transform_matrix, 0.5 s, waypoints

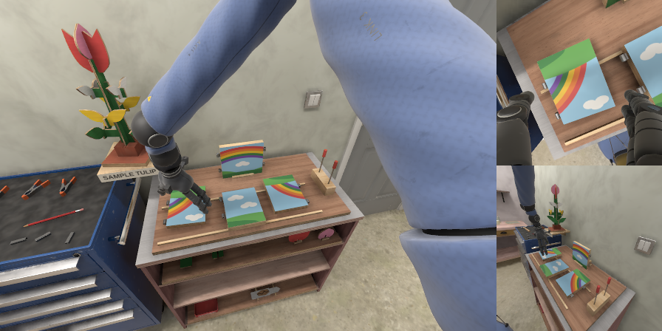R 681 143 115, 25 1 -97, -43 -90 -12, 152, tips 0 -92 177, 15 90 178, -15 90 179. Base. Head -9 39. Camera 141 -14 687, 77 -12 -63, -15 -99 0
matrix: 0.871 -0.426 0.245 0.681 -0.441 -0.897 0.010 0.143 0.216 -0.117 -0.969 0.115; gripper: 0.152; thumb: 0.000 -0.092 0.177; index: 0.015 0.090 0.178; middle: -0.015 0.090 0.179
base: 0.000 0.000 0.000
head: -0.152 0.677

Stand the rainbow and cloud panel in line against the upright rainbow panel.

matrix: 0.968 0.007 0.250 0.702 0.005 -1.000 0.006 0.145 0.250 -0.005 -0.968 0.113
